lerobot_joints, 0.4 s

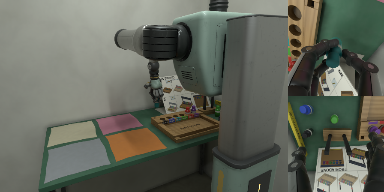R joints 124 73 -124 117 -84 8 41, 428 -408 221, 0 0 -100, -1 100 0, 126, tips 0 -75 145, 23 74 147, 0 74 147, -23 74 147. L joints 97 5 -112 76 -65 11 -4, 574 -28 138, 3 -9 -100, 97 22 1, 28, tips 0 20 144, 23 -3 145, 0 -26 147, -23 -2 145. Torso joints 783. Base. Camera -478 554 490, 88 -41 -26, -43 -90 -3
{"right_j1.pos": 123.9, "right_j2.pos": 72.5, "right_j3.pos": -124.5, "right_j4.pos": 116.8, "right_j5.pos": -83.9, "right_j6.pos": 7.8, "right_j7.pos": 41.1, "right_grip.pos": 100, "right_thumb_x.pos": 0.0, "right_thumb_y.pos": -75.4, "right_thumb_z.pos": 145.1, "right_index_x.pos": 23.0, "right_index_y.pos": 73.7, "right_index_z.pos": 146.7, "right_middle_x.pos": 0.0, "right_middle_y.pos": 73.7, "right_middle_z.pos": 146.7, "right_ring_x.pos": -23.0, "right_ring_y.pos": 73.7, "right_ring_z.pos": 146.7, "left_j1.pos": 96.7, "left_j2.pos": 4.6, "left_j3.pos": -111.6, "left_j4.pos": 75.8, "left_j5.pos": -65.3, "left_j6.pos": 11.3, "left_j7.pos": -4.0, "left_grip.pos": 22, "left_thumb_x.pos": 0.0, "left_thumb_y.pos": 19.7, "left_thumb_z.pos": 143.9, "left_index_x.pos": 23.0, "left_index_y.pos": -3.3, "left_index_z.pos": 144.8, "left_middle_x.pos": 0.0, "left_middle_y.pos": -25.8, "left_middle_z.pos": 146.9, "left_ring_x.pos": -23.0, "left_ring_y.pos": -2.4, "left_ring_z.pos": 144.7, "t1.pos": 783.0, "forward.pos": 0.0, "left.pos": 0.0, "turn_left.pos": 0.0}

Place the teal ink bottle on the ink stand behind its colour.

{"right_j1.pos": 123.9, "right_j2.pos": 72.5, "right_j3.pos": -124.5, "right_j4.pos": 116.8, "right_j5.pos": -83.9, "right_j6.pos": 7.7, "right_j7.pos": 41.1, "right_grip.pos": 100, "right_thumb_x.pos": 0.0, "right_thumb_y.pos": -75.3, "right_thumb_z.pos": 145.1, "right_index_x.pos": 23.0, "right_index_y.pos": 73.6, "right_index_z.pos": 146.8, "right_middle_x.pos": 0.0, "right_middle_y.pos": 73.6, "right_middle_z.pos": 146.8, "right_ring_x.pos": -23.0, "right_ring_y.pos": 73.6, "right_ring_z.pos": 146.8, "left_j1.pos": 97.1, "left_j2.pos": 3.5, "left_j3.pos": -109.0, "left_j4.pos": 86.2, "left_j5.pos": -66.9, "left_j6.pos": 7.7, "left_j7.pos": -0.1, "left_grip.pos": 10, "left_thumb_x.pos": 0.0, "left_thumb_y.pos": 7.5, "left_thumb_z.pos": 138.9, "left_index_x.pos": 23.0, "left_index_y.pos": -0.7, "left_index_z.pos": 144.1, "left_middle_x.pos": 0.0, "left_middle_y.pos": -10.8, "left_middle_z.pos": 141.8, "left_ring_x.pos": -23.0, "left_ring_y.pos": 0.1, "left_ring_z.pos": 143.7, "t1.pos": 783.1, "forward.pos": -0.1, "left.pos": 0.1, "turn_left.pos": 0.0}
